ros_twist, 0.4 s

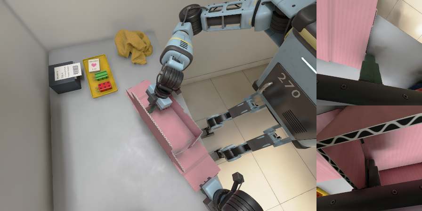R 544 -208 18, 43 11 -90, -26 97 0, 2. L 453 171 16, 5 -15 -99, -27 95 -15, 0. Base. Camera 629 43 646, -18 -38 -91, -94 34 5

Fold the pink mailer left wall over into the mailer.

right_twist: {linear: {x: 0.000, y: 0.000, z: 0.000}, angular: {x: 0.00, y: 0.00, z: 0.00}}
right_gripper: {position: 0.000}
left_twist: {linear: {x: -0.002, y: -0.001, z: 0.037}, angular: {x: -0.66, y: -0.18, z: 0.00}}
left_gripper: {position: 0.000}
cmd_vel: {linear: {x: 0.000, y: 0.000}, angular: {z: 0.000}}
